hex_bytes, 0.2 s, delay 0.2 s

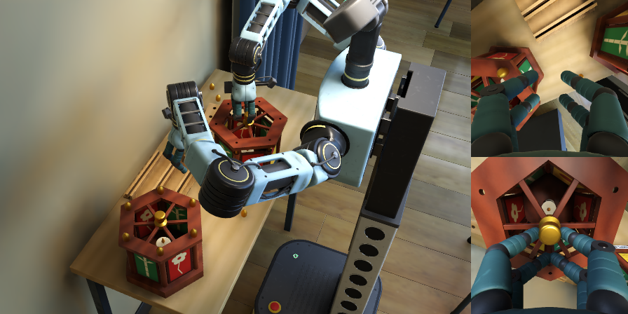R 44 1051 1154, 0 100 -1, 14 -1 -99, 21, tips 19 -18 131, 19 19 132, -19 6 127, -19 -4 127. L -103 1040 962, 0 100 0, 78 0 62, 28, tips 18 22 131, 19 -22 131, -19 -22 131, -19 22 131. Base. Camera 1285, 2 73 68, 100 -2 0

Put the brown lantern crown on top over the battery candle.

7FE7FC83D800800800F1F800800800800800800800800800800800800800800800800800800C0F800800800800800800800800800800800800800800800
